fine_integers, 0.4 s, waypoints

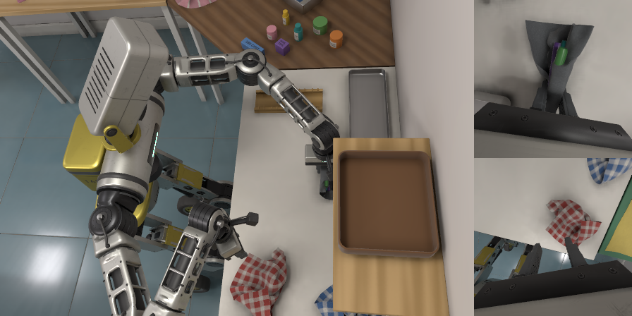R 335 -220 160, 17 0 -98, 48 -87 9, 46. L 551 71 13, 0 0 -100, -100 -1 0, 20. Base. Camera 549 -502 1222, -20 44 -88, 98 10 -17
33506,-21988,16029,29811,7849,2610,4589,55103,7074,1346,22367,-22051,-7,2049,0,0,0

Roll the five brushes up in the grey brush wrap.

33525,-21985,16019,29812,7849,2605,4589,55124,7094,1239,22353,-22051,-8,7494,0,0,0
